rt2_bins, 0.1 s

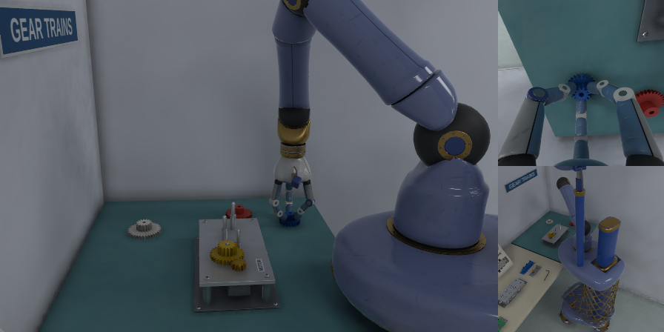R 329 -256 28, -2 0 -100, 95 -32 -1, 21, tips 0 -17 146, 16 10 146, -16 10 145. Base. Camera 256 740 478, 17 -93 -32, -98 -18 2

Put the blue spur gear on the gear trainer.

0 129 130 137 128 128 128 244 128 128 128 128 128 128 128 128 128 128 128 128
